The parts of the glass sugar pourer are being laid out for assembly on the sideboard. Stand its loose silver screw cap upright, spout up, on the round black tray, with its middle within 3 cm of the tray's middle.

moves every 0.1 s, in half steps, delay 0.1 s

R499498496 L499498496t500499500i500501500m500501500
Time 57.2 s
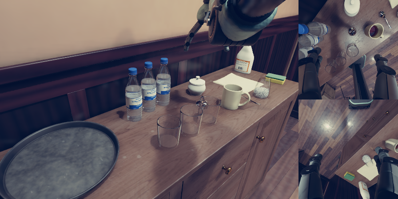C529 R670548421500600500401500512126t500425646i512574647m488574647e661517346 L552548435500600500599500488126t500575645i512426647m488426647e543517360

L502504500502504500500t500491500i500509500m500509500
L505514505504510499500t500488500i500512500m500512500
L510528510509516498500t500489500i500511500m500511500
L513540517511522496500t500491500i500511500m500511500
L514548521513528497500t500493500i500511500m500511500
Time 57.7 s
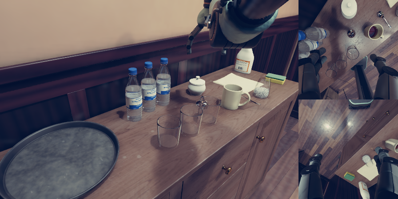C529 R670548421500600500401500512126t500425646i512574647m488574647e661517346 L554553437501600504598500480108t500563646i512438647m488438647e544518359

L516550524515530497500t500494500i500511500m500511500
L516554524515532497500t500494500i500511500m500511500
L518556524517532497500t500494500i500504500m500504500
L516552522517530497500t500493500i500504500m500504500
L515546517515526497500i500500499m500500499
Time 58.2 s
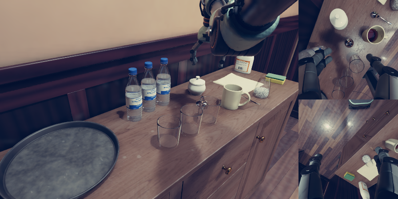C529 R670548421500600500401500512126t500425646i512574647m488574647e661517346 L558567445506599515588502453085t500554646i512452647m488452647e544521357

L510534512511520496500t500496500i500507500m500507500
L506524509509516498500t500500499i500502500m500502500
L503514505506510499500t500500499i500502500m500502500
Lt500488500i500508500m500508500
Lt500497500i500499500m500499500
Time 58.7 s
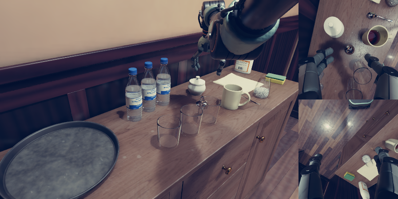C529 R670548421500600500401500512126t500425646i512574647m488574647e661517346 L561575448511597522580504441077t500550645i512455647m488455647e544523356

Lt500499500
hold
hold
hold
L499496494i500499500m500499500
L500494492
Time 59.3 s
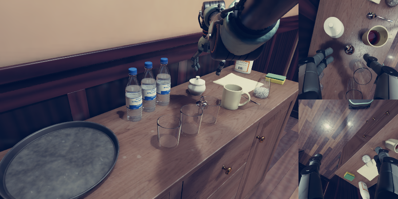C529 R670548421500600500401500512126t500425646i512574647m488574647e661517346 L561575448511597522581504441075t500547645i512455647m488455647e544524356

L499496494
hold
hold
R500498498
R500506498e501502504 L499506496e499500506
R501520496e502518502 L499520496e499516506
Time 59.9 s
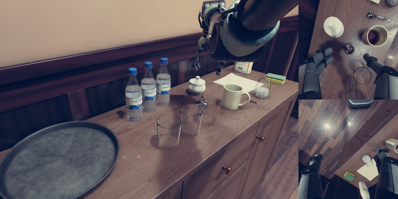C529 R670548421500600500401500512126t500425646i512574647m488574647e661517346 L561574448511597522581504441075t500547645i512454647m488454647e544524355

R499538496e500534502 L501536496e499530504
R498550498e500542502 L500548498e499536504
R500550498e500540502 L500550498e499536504
R500544498e500538502 L498544498e499536504
R499540496e500536502 L499540496e499536504
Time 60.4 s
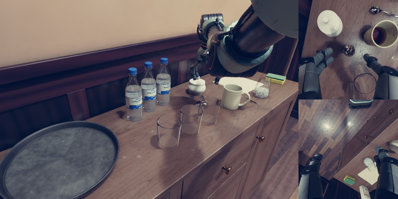C529 R670558421500600500401500512126t500425646i512574647m488574647e661526346 L561585448511597522581504441075t500547645i512454647m488454647e544533355

R499538496e500536502 L499536496e499536504
R499540496e500536502 L501538496e499536504
R500538498e501536504 L500538498e499534506
R500538498e501536504 L500538498e499536506
R500528498e501534506 L498528498e499536506
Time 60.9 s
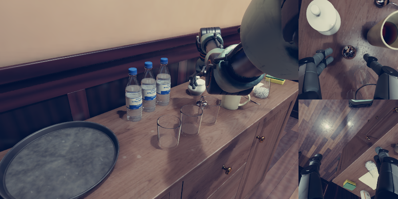C529 R670570421500600500401500512126t500425646i512574647m488574647e661537346 L561597448511597522581504441075t500547645i512454647m488454647e544544355

R499512496 L499512496
hold
hold
hold
hold
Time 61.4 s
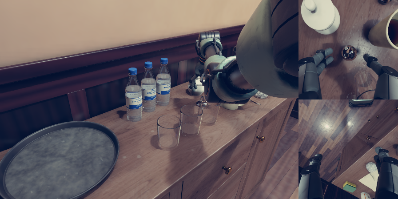C529 R670573421500600500401500512126t500425646i512574647m488574647e661542346 L561599447511597522581504441075t500547645i512454647m488454647e544550355

L501514496500500498500t500497500i500502500m500502500
L499530494
L498546491t500491500i500507500m500507500
L498552491t500497500i500502500m500502500
L499546494t500491500i500507500m500507500
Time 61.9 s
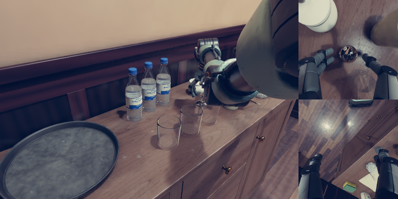C529 R670573421500600500401500512126t500425646i512574647m488574647e661542346 L561607447512597522581504441067t500542645i512458647m488458647e544551355

L499536496t500503500i500499500m500499500
L501522496
L501512496
L501506496
L499506496m500498500
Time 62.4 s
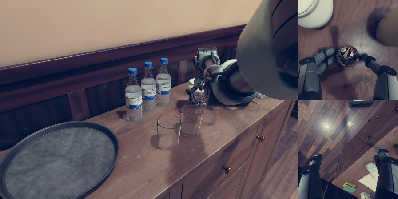C529 R670573421500600500401500512126t500425646i512574647m488574647e661542346 L561614447512597522581504441066t500542645i512458647m488459646e544551354

Lt500502500m500498500
Lt500496500i500504500m500504500
Lt500488500i500512500m500512500
hold
Lt500489500i500511500m500512500
Lt500495499i500503499m500505500
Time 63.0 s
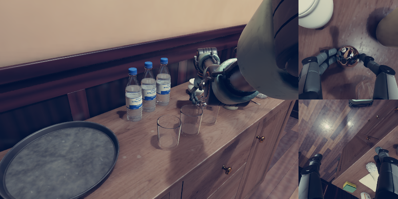C529 R670573420500600500401500512126t500425646i512574647m488574647e661542346 L561614447512597522581504441054t500536645i512466647m488464646e543551355

Lt500489498i500507499m500509499
Lt500483496i500510497m500513498
Lt500484496
Lt500483496i500513497m500515497
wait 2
L501496494
L499484494
L501466496
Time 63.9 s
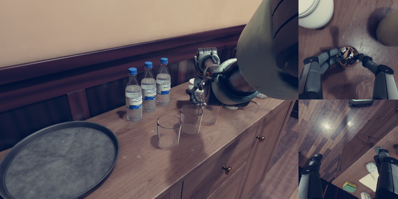C529 R670573421500600500401500512126t500425646i512574647m488574647e661542346 L561614447511597522581504441050t500533645i512468646m488465646e544551354

L499454496
L499452494
L499462496
L500476498
hold
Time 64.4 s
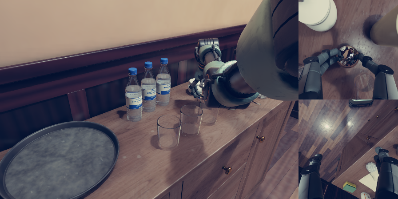C529 R670573420500600500401500512126t500425646i512574647m488574647e661542346 L561605446512597522581504441050t500533645i512468646m488465646e543552354

hold
L499498496
hold
L499494496500502500500
L493480496500504498500
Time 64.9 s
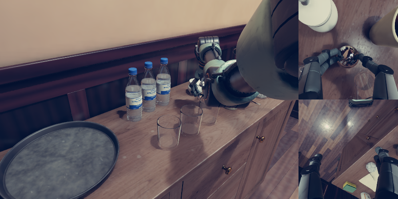C529 R670573421500600500401500512126t500425646i512574647m488574647e661542346 L561604446512597522581504441050t500533645i512468646m488465646e544552354

L486462497500508498500
L479444492500514498500
L475432483500518500500
L464424466500524500500
L455426450502530498500
